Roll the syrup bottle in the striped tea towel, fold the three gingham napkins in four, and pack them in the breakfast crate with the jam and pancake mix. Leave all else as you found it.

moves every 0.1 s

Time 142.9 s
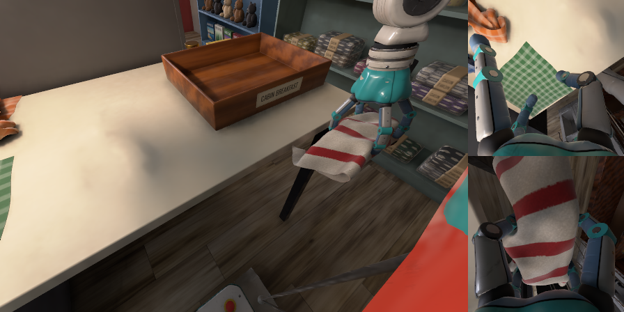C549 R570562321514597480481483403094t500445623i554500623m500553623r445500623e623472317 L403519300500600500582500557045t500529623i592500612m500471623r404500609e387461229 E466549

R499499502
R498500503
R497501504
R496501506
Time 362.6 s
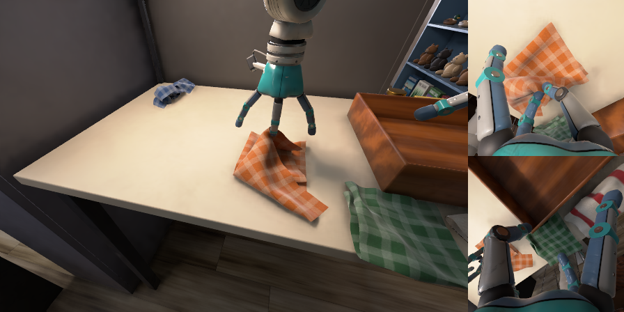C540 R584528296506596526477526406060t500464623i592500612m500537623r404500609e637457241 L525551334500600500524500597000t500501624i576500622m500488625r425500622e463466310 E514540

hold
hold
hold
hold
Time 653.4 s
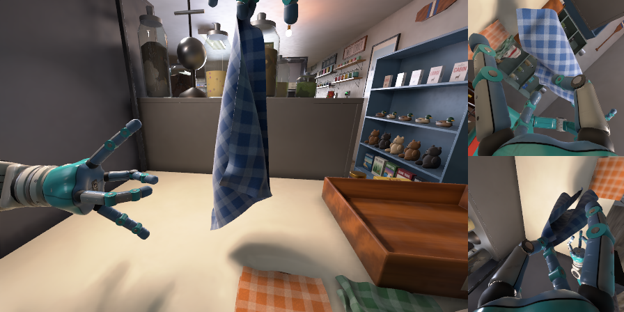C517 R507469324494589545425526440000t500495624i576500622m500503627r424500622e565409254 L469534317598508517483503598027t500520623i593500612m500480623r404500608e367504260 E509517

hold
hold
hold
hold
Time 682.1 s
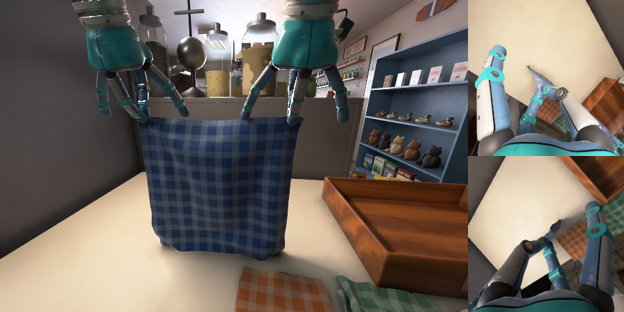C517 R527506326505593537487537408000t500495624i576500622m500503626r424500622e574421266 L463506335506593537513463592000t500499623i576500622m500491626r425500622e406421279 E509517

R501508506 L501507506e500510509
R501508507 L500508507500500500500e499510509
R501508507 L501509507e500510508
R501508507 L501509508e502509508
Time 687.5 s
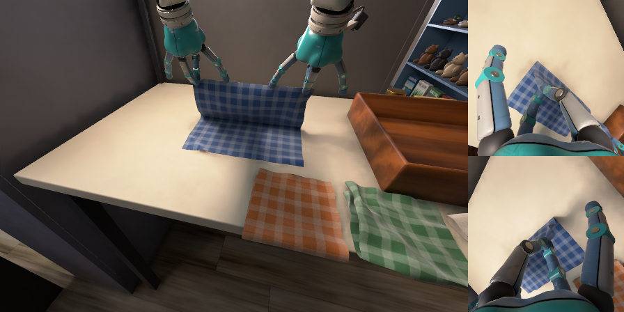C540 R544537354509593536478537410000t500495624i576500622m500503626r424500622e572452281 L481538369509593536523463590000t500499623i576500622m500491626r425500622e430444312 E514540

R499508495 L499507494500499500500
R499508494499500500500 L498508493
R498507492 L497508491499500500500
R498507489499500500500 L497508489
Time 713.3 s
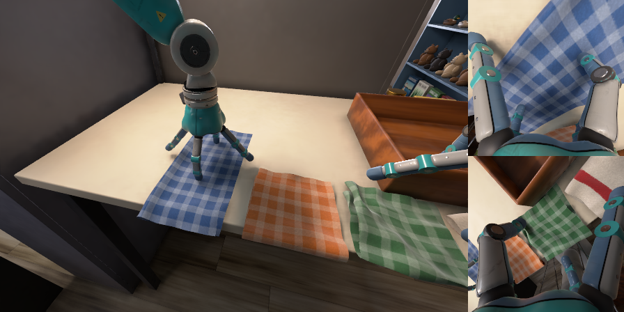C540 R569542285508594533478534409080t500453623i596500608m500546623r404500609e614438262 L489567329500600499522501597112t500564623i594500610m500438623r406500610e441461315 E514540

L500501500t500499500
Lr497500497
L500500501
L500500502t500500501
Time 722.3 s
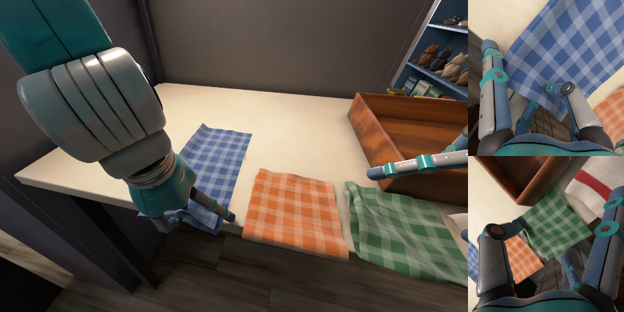C540 R569542285508594533478534409080t500453623i596500608m500546623r404500609e614438262 L482567295506597523523477595000t500502620i584500618m500489620r416500618e437465315 E514540

Lt500501501i502500498m500499501r498500498
L500500499t500502501i505500496m500498501r495500496
Lt500502501i507500495m500498501r493500495
Li508500494m500498501r492500494
Lt500502502i509500494m500498501r491500494
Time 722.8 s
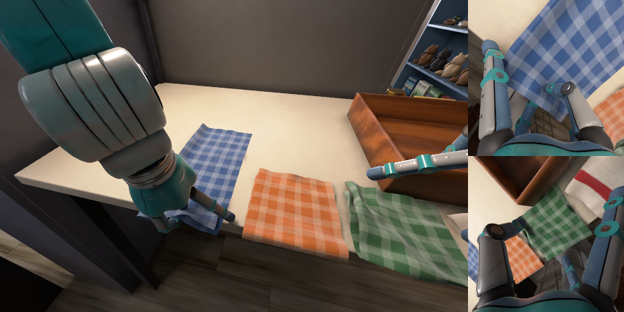C540 R569542285508594533478534409080t500453623i596500608m500546623r404500609e614438262 L482568295506597523523477595003t500503620i585500617m500486621r415500617e437465315 E514540

Lt500499500m500503499
L499500499t500495497i505500496m500510495r495500496
Lt500491494i501500499m500516491r499500499
Li498500501m500514492r502500501
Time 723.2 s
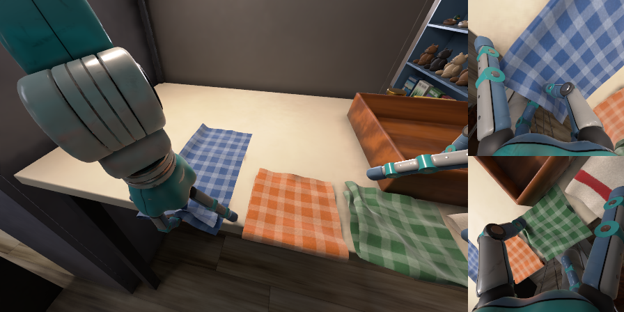C540 R569542285508594533478534409080t500453623i596500608m500546623r404500609e614438262 L482568295506597523523477595000t500502620i589500615m500488620r411500615e437465315 E514540

L499499498i498500502r502500502
Lt500492495i499500501r501500501
hold
L500498499i499500500r501500500
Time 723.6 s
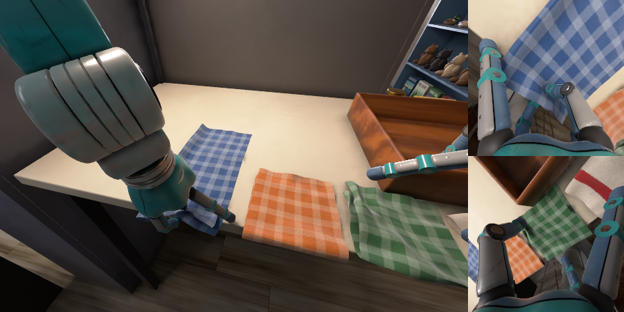C540 R569542285508594533478534409080t500453623i596500608m500546623r404500609e614438262 L482567295506597522523477595000t500502620i586500617m500488620r414500617e437465315 E514540

L500498498
hold
Li496500502r504500502
Li494500503r506500503
hold
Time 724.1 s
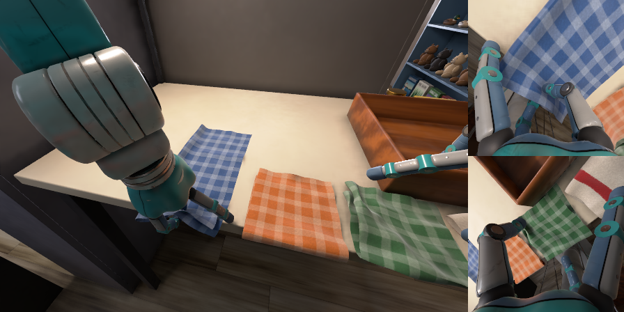C540 R569542285508594533478534409080t500453623i596500608m500546623r404500609e614438262 L482567294506597522523477595000t500501620i582500619m500488620r418500619e437465315 E514540

Li495500503r505500503
Li496500502r504500502
L500497499
L500495499
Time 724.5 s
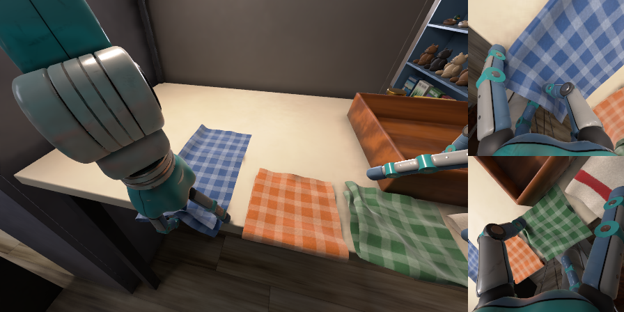C540 R569542285508594533478534409080t500453623i596500608m500546623r404500609e614438262 L482567294506597522523477595000t500501620i576500622m500488620r424500622e437465315 E514540

L500493500
L500492500
L500491500
L500490500e500489500
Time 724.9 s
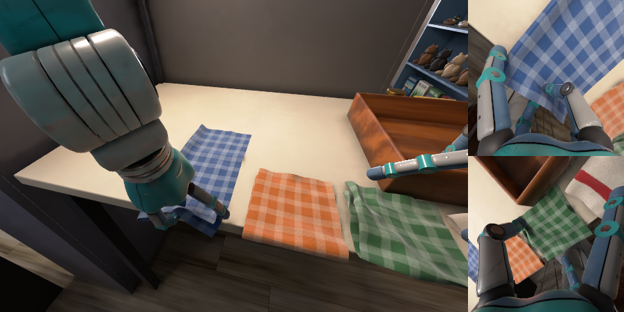C540 R569542285508594533478534409080t500453623i596500608m500546623r404500609e614438262 L482564295506597522523477595000t500501620i576500622m500488620r424500622e436462315 E514540

L500490500
L500490500
L501488502
L501488503499500500500
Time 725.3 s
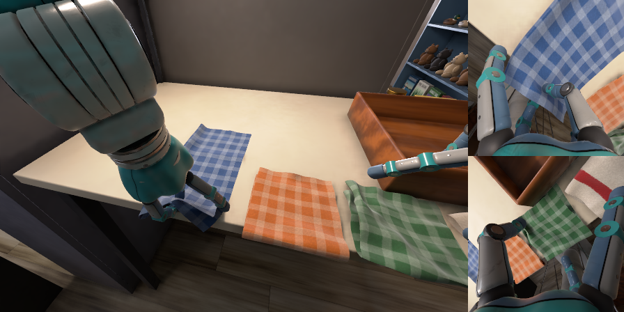C540 R569541285508594533478534409080t500453623i596500608m500546623r404500609e614437261 L482560295505597523523477595000t500501620i576500622m500488620r424500622e436457315 E514540

L502487505
L501486506
L501485506e499483498
L502485507499500500500
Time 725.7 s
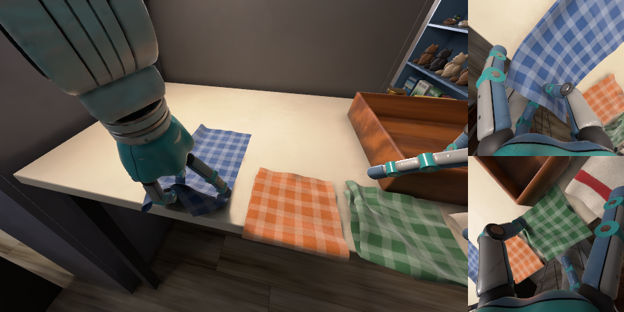C540 R569542285508594533478534409080t500453623i596500608m500546623r404500609e614438262 L482555298505597522523478595000t500501620i576500622m500488620r424500622e435452314 E514540

L502488506
hold
hold
hold
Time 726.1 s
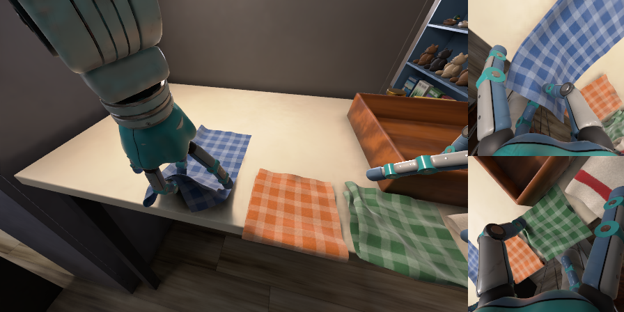C540 R569542285508594533478534409080t500453623i596500608m500546623r404500609e614438262 L483552300505598521523479595000t500501620i576500622m500488620r424500622e434449314 E514540

hold
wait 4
L500497500
L501492502
L501487505499500500500
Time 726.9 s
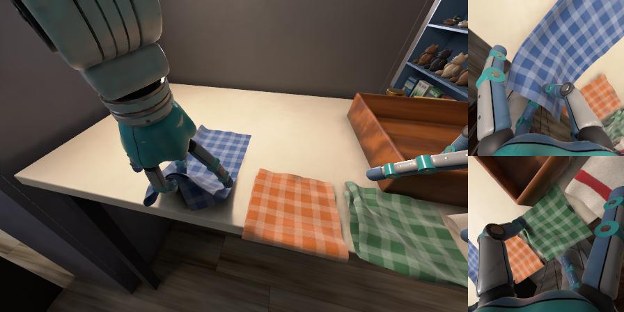C540 R569542285508594533478534409080t500453623i596500608m500546623r404500609e614438262 L483551300505598521523479595000t500501620i576500622m500488620r424500622e434448313 E514540

L502484506
L502484508499500500500
L502486509e499485495
L503487509499500500500e501486495
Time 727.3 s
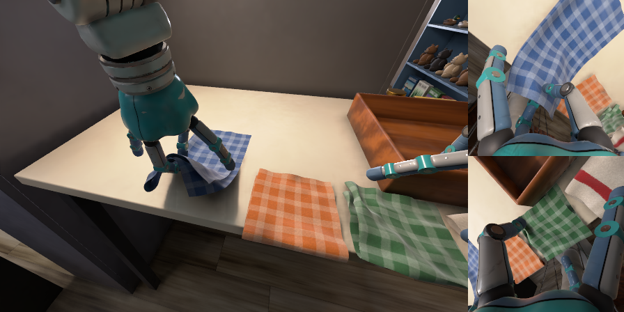C540 R569542285508594533478534409080t500453623i596500608m500546623r404500609e614438262 L484545304505598519523480595000t500501620i576500622m500488620r424500622e432441312 E514540

L503488509499500501500
L503489510498500501500
L502491512498500500500
L503491513498500500500
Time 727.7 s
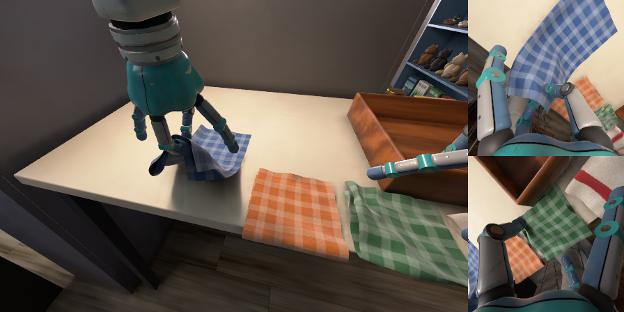C540 R569542285508594533478534409080t500453623i596500608m500546623r404500609e614438262 L485541308504598517523483596000t500501620i576500622m500488620r424500622e431437310 E514540

L504491514497501500500
L504492514497501501500
L503493515497500501500
L503494516
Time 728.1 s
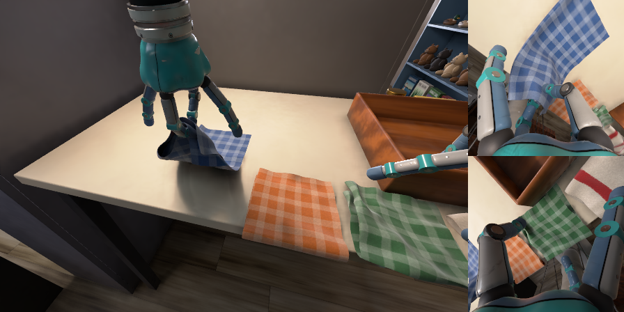C540 R569542285508594533478534409080t500453623i596500608m500546623r404500609e614438262 L487538315503599513524487596000t500501620i576500622m500488621r424500622e430436310 E514540

L504495516497500500500
L504497515497500501500
L504499516498500501500
L504501516498500500500e504505502
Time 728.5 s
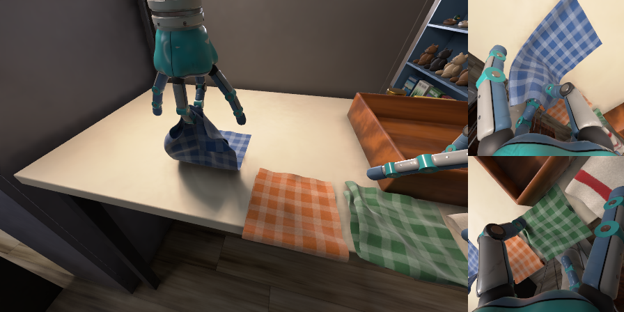C540 R569542285508594533478534409080t500453623i596500608m500546623r404500609e614438262 L488538322502600509524491597000t500501620i576500622m500488621r424500622e430439311 E514540

L503502515498500500500
L503504515498500501500
L504506515498500501500
L504507515498500500500
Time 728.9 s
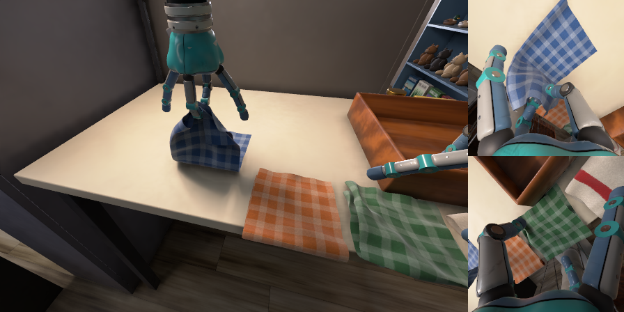C540 R569542285508594533478534409080t500453623i596500608m500546623r404500609e614438262 L490540329501600505524495597000t500501620i576500622m500488621r424500622e432442312 E514540

L503507514498500500500
L503507514498500500500
L503507513
L503507512499500500500
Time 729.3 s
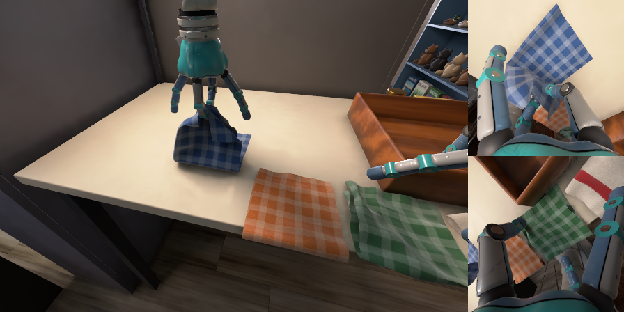C540 R569542285508594533478534409080t500453623i596500608m500546623r404500609e614438262 L491543335501600502524497597000t500501620i576500622m500488621r424500622e434448314 E514540

L503508511
L502509510499500501500
L502509509499500501500
L502509509499500500500
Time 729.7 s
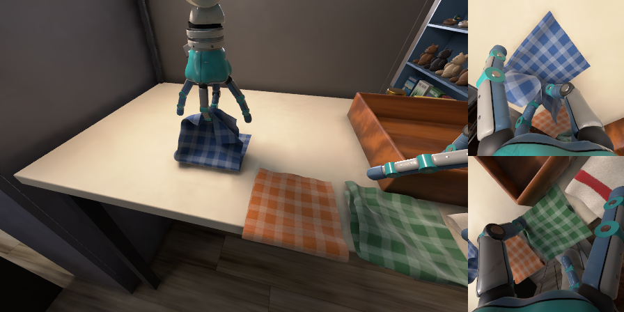C540 R569542285508594533478534409080t500453623i596500608m500546623r404500609e614438262 L493548340500600500524500597000t500501620i576500622m500488621r424500622e437454315 E514540

L502510509
L502510508499500500500
L501505504
hold
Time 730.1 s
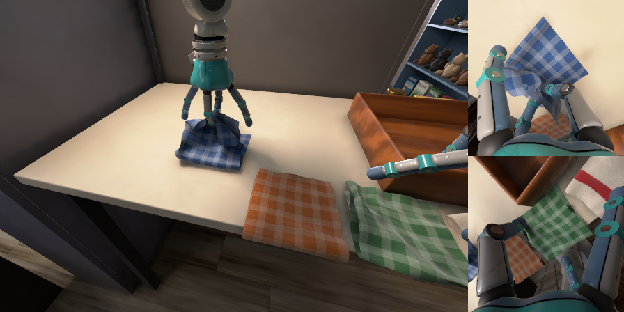C540 R569542285508594533478534409080t500453623i596500608m500546623r404500609e614438262 L494552343500600499524501597000t500501620i576500622m500488621r424500622e439459315 E514540

hold
hold
hold
hold
L501504504
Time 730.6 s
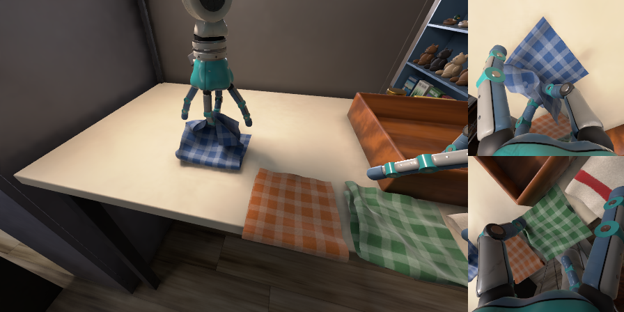C540 R569542285508594533478534409080t500453623i596500608m500546623r404500609e614438262 L493552343500600499524501597000t500501620i576500622m500488621r424500622e439458315 E514540

L502508508
L502510509
L502509509
L502509508
